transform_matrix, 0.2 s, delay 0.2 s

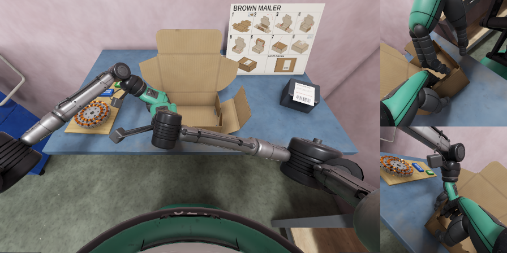R 394 98 911, 17 7 -98, 95 24 18, 40, tips 15 20 124, 21 75 126, 4 74 125, -12 75 122, -27 77 109. L 475 117 847, -1 1 -100, 8 100 1, 7, tips 15 -36 124, 21 -58 126, 4 -58 125, -13 -59 122, -28 -55 109. Base. Head 0 52. Camera 104 -1 1335, 56 0 -83, 0 -100 0
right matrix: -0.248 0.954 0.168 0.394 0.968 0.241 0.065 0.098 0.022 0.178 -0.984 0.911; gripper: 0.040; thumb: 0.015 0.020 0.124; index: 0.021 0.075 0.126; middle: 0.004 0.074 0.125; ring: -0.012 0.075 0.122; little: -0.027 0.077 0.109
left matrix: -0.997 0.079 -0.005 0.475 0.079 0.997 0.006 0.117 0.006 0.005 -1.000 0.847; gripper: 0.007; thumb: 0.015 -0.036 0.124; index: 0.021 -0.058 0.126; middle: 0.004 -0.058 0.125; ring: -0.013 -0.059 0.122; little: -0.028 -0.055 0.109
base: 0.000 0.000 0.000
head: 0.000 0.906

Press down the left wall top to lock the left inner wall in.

right matrix: -0.245 0.961 0.130 0.396 0.970 0.242 0.039 0.097 0.006 0.136 -0.991 0.927; gripper: 0.039; index: 0.021 0.074 0.126
left matrix: -0.997 0.079 -0.008 0.478 0.079 0.997 0.005 0.119 0.008 0.005 -1.000 0.846; gripper: 0.000; thumb: 0.019 -0.071 0.106; index: 0.020 -0.037 0.115; middle: 0.005 -0.049 0.120; ring: -0.012 -0.054 0.119; little: -0.027 -0.054 0.109
